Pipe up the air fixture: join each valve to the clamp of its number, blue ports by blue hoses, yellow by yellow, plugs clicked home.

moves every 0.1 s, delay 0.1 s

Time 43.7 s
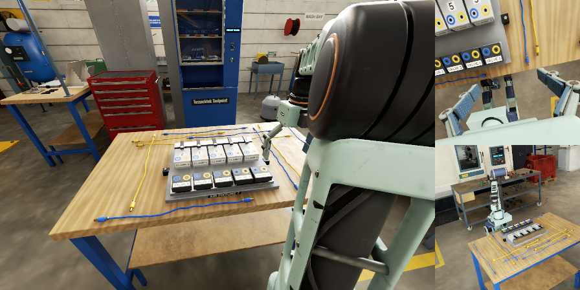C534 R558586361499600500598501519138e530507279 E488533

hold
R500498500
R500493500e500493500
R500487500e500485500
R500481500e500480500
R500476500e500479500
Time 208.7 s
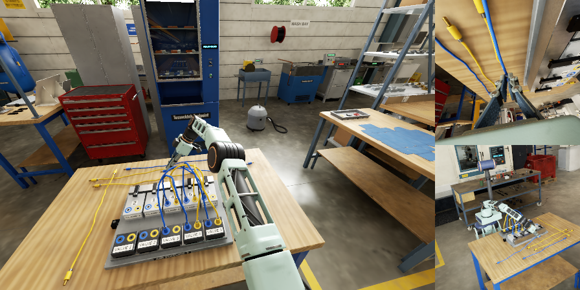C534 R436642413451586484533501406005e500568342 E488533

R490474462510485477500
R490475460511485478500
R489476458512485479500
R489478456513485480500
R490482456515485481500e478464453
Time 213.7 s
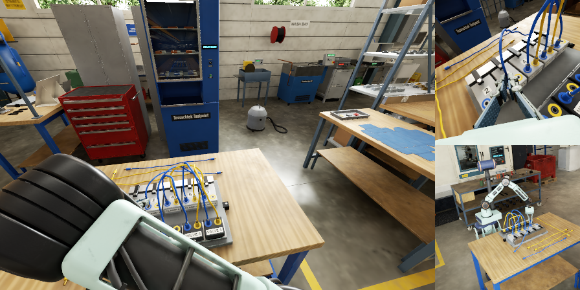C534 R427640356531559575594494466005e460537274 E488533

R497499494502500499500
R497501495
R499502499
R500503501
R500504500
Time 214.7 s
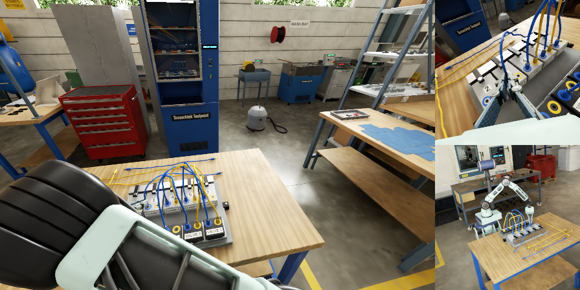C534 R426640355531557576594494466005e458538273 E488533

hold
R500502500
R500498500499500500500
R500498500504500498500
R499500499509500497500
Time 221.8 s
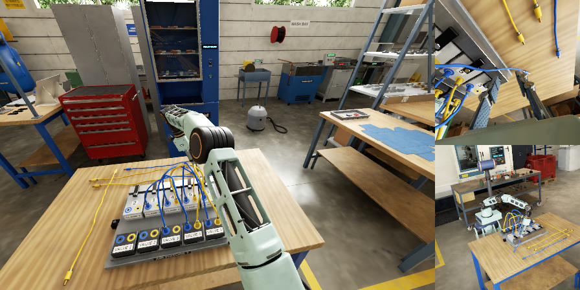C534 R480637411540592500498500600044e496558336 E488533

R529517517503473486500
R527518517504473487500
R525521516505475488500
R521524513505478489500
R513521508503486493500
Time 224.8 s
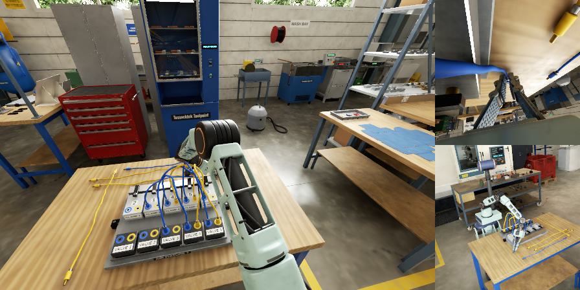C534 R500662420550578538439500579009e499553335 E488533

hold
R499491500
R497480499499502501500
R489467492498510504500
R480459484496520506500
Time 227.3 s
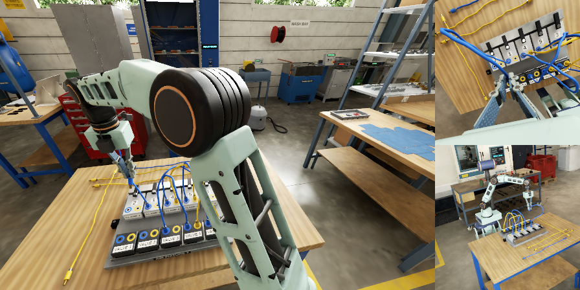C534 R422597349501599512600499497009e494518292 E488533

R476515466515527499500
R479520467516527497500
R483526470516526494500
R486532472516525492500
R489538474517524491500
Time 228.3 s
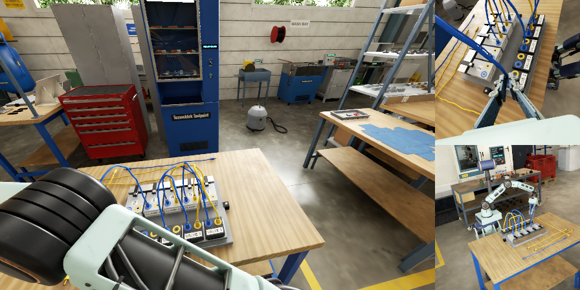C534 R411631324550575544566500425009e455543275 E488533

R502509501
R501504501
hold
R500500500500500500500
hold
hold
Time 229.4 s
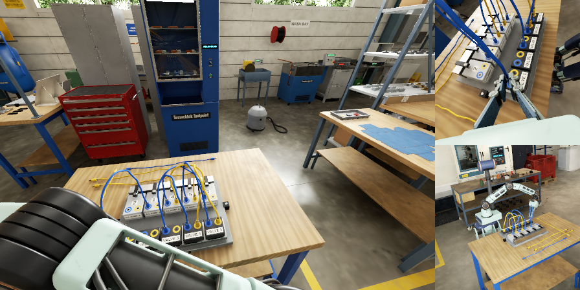C534 R411638324554570547565502424009e451550274 E488533

R501504500
R500505500
R500505500
R500505500
R500506500
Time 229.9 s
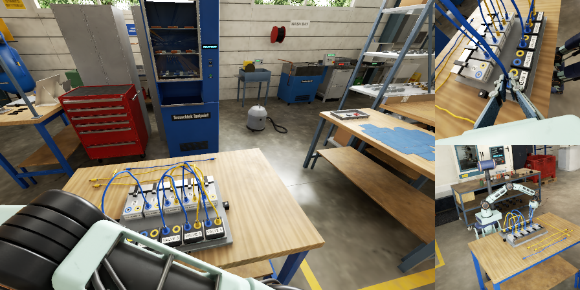C534 R411639325554570547564502424008e450551274 E488533

hold
R500507500
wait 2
R500509500
R500512500
R500515500
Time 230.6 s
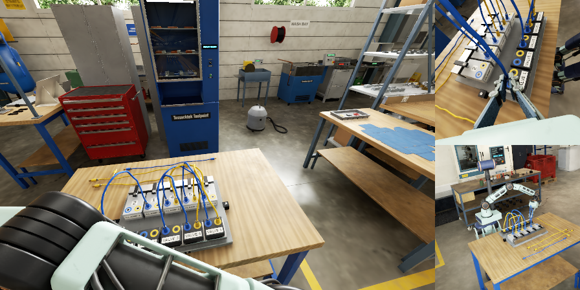C534 R411639325554570547564502424009e449552274 E488533

R500517501
R501519501
R503520502
R504519503
hold
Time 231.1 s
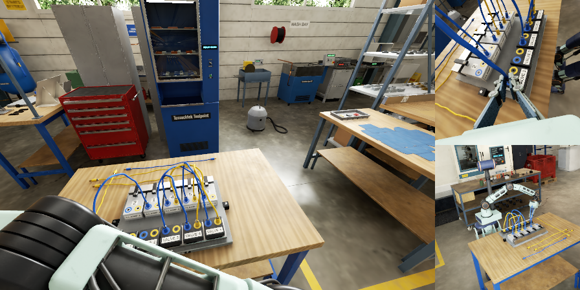C534 R410640324554570548565503424009e448553274 E488533

hold
hold
R503509503
R500501500
R500499500
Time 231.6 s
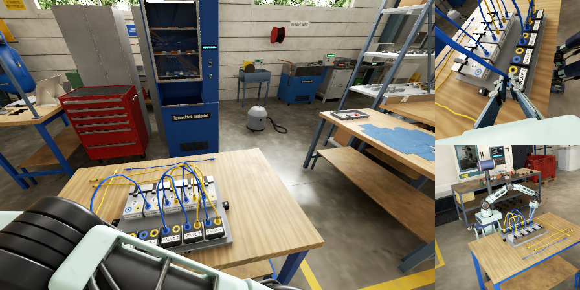C534 R410640323554570547565502424009e449553273 E488533

hold
hold
hold
R502497502497500504500
R504495504493500508500
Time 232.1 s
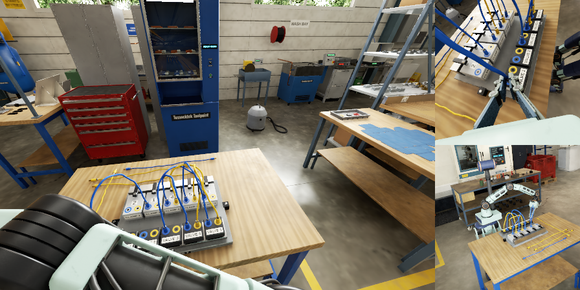C534 R410640323554570546565501424009e449552273 E488533

R505494505491500510500
R504496504492500509500
R502498502495500506500
hold
R500501500499500500500
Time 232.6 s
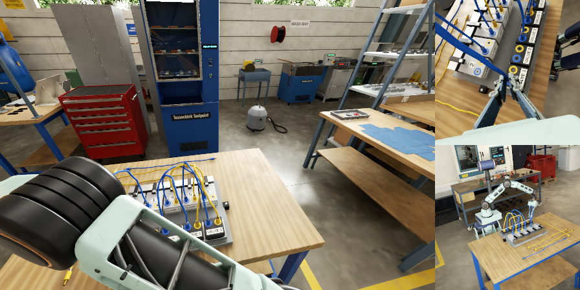C534 R412638325542583537564502423009e458540278 E488533

hold
hold
hold
hold
R501499501497500504500
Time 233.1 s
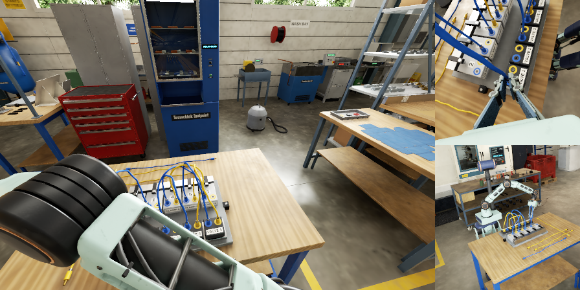C534 R412638325542583537564501423009e458541278 E488533

R501498501495500507500
R501499501496500505500
R500502500
R500504500
R500504500
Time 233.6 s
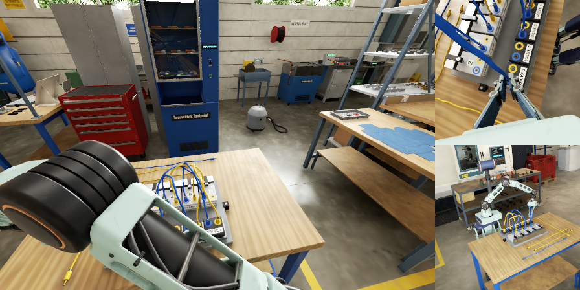C534 R412638325536587532564502423009e461537280 E488533

R500504500
R500504500
R500504500
R500504500
R500504500
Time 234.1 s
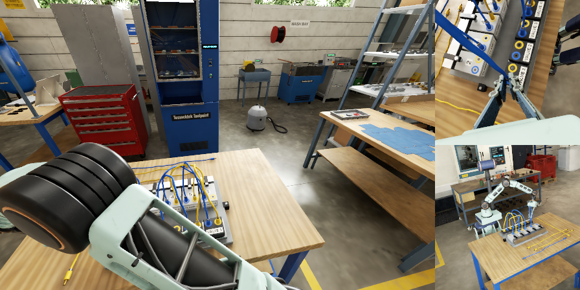C534 R412640325536587532564502423009e461538280 E488533

hold
hold
R500505500
R500508500
R500509500
R500509501e499503505
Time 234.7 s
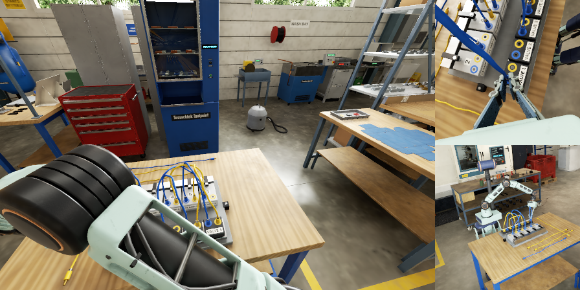C534 R412641325536587533564502423009e460538280 E488533

R500510501
R500512501
hold
hold
R500505500
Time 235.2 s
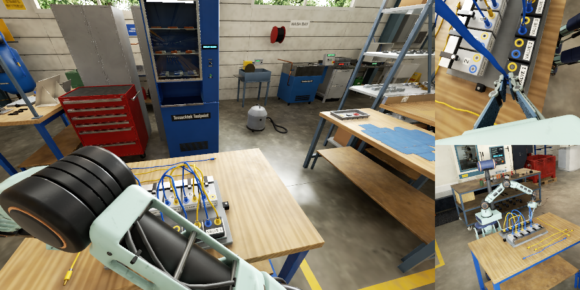C534 R412643325537587533564502423009e459540282 E488533

R500502500
R500500500
R500498500
hold
hold
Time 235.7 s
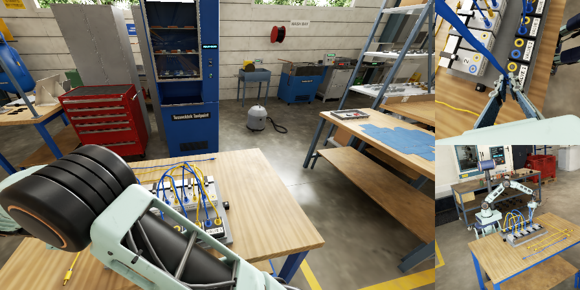C534 R412642325536587532564501423009e460539281 E488533

R500499500500500500512
R500500500
hold
hold
hold
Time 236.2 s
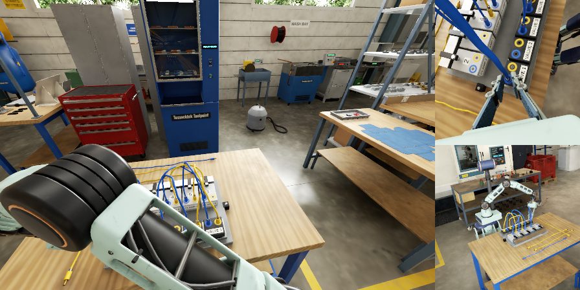C534 R412643325536587532564501423021e460539281 E488533

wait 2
R497494497
R493486493
R486474488
R484467484499499500500
R492472483496497503500
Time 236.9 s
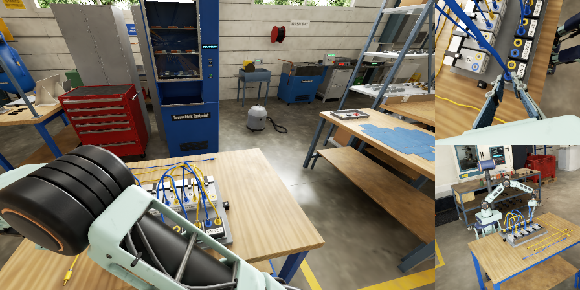C534 R408634321536588532564501424021e460538279 E488533

R504482486494494505500
R521493494494489505500
R533500498495486504500
R539500496496488502500
R539497492498491501500
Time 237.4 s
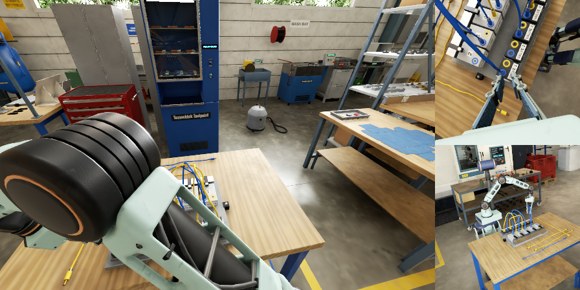C534 R417628316524593529577500436021e478522277 E488533

R529496492499495500500
R517496494
R506498498
hold
hold
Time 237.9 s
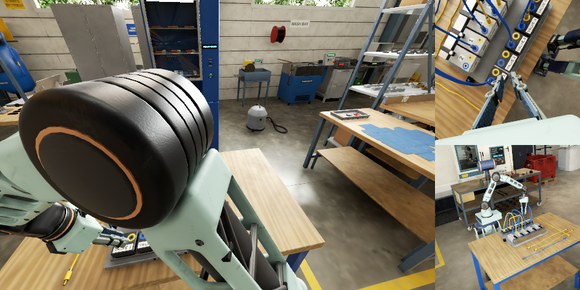C534 R428627313521593530581500441021e486517275 E488533

hold
hold
B500502500
B500505500
B501508500
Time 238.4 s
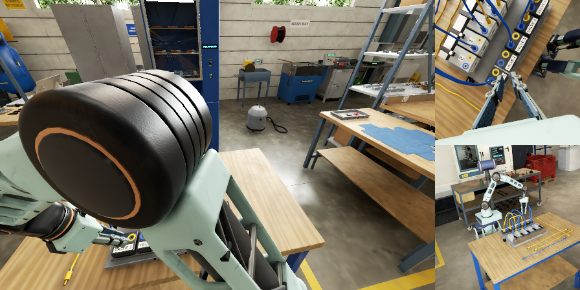C534 R427627313522593530581500441021e485517275 E488533

B501510500
B501512500
B502515500
B502518500
B502520500
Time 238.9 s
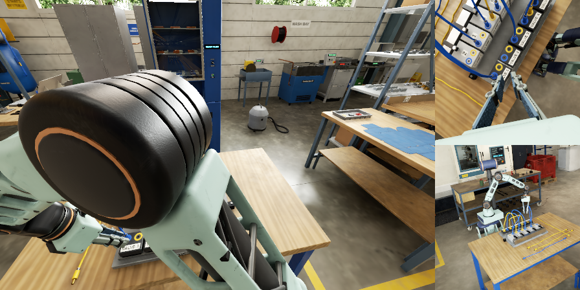C534 R427627313522593530581500441021e485517275 E488533

B502522500
B502524500
B502526500
B503528500
B503530500
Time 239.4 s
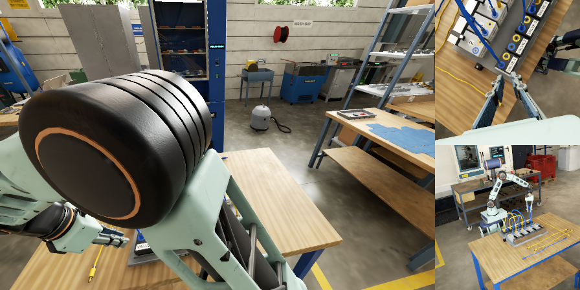C534 R427627313522593530581500441021e487517275 E488533

B503532500
B503533500
B504534500
B504535500
R501500500 B504537499
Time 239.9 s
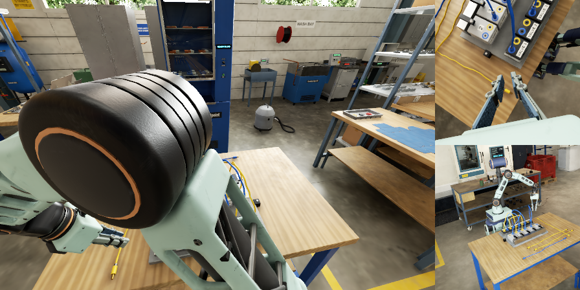C534 R427627313522593530581500441021e487517275 E488533

B503538499
B503538500
B504539500
B504539500
B504540500
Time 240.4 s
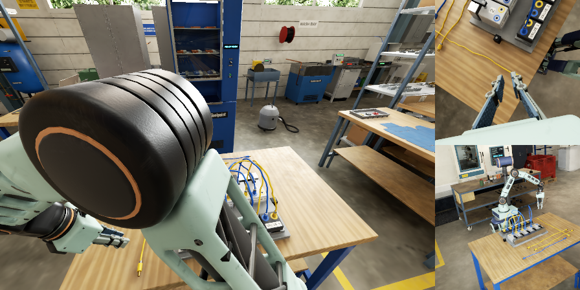C534 R428627313522593530581500441021e485517275 E488533

B504540500
B504539500
B504540500
B504539500
B504538500
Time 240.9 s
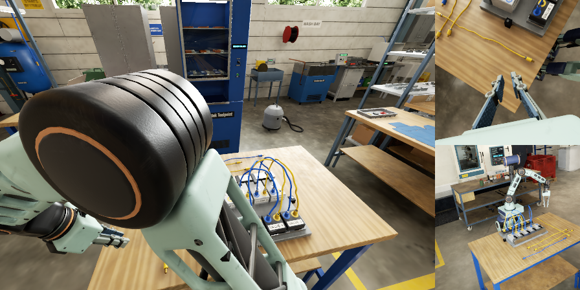C534 R428627313522593530581500441021e486517275 E488533

B503538500
B503537500
B503535500
B504534500
B504533500
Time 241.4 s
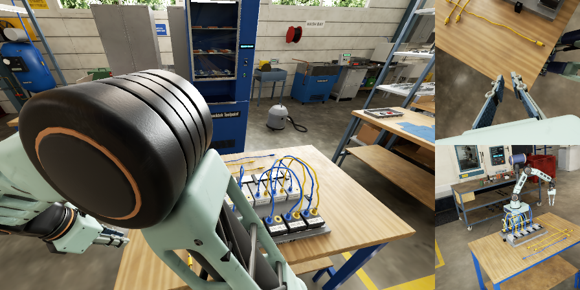C534 R428627313522593530581500441021e485517275 E488533

B503532500
B503530500
B503528500
B502526500
B502524499
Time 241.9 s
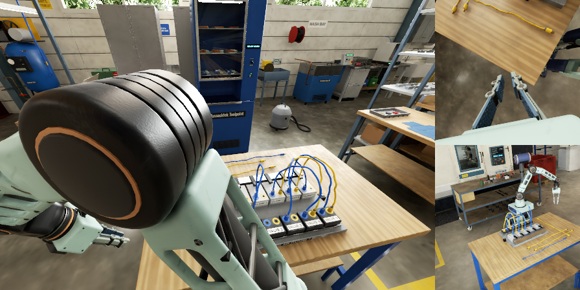C534 R428627313522593529581500441021e485517275 E488533

B502522500
B502520500
B502518500
B502515500
B501513500
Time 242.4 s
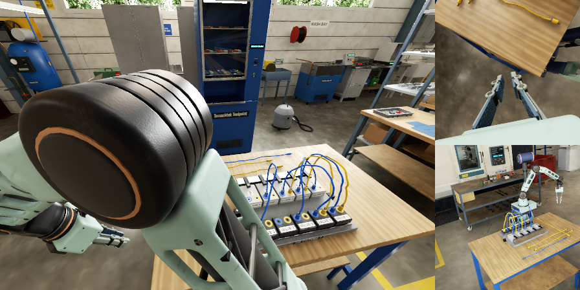C534 R428627313522593530581500441021e486517275 E488533

B501510500
B501508500
B501505500
hold
hold
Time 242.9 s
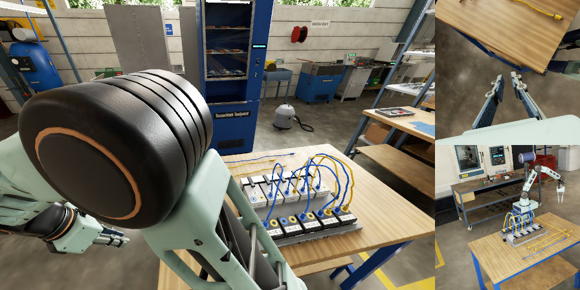C534 R428627313522593530581500441021e486517275 E488533

R501500501
R504499507498501501500
R508499517495503504500
R510506532489505509500
R512514545484506513500
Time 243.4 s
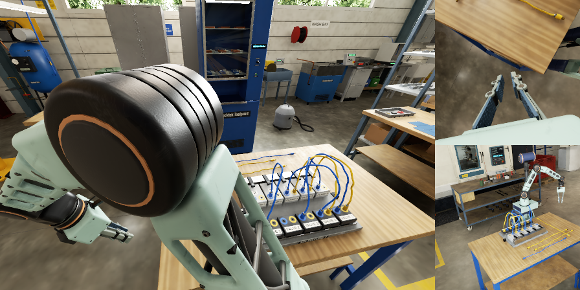C534 R430627321516596521578500438021e489516279 E488533

R515520551481506515500
R518522551481504516500
R524521551483500516500
R529519549485497514523
R535516545487493511500
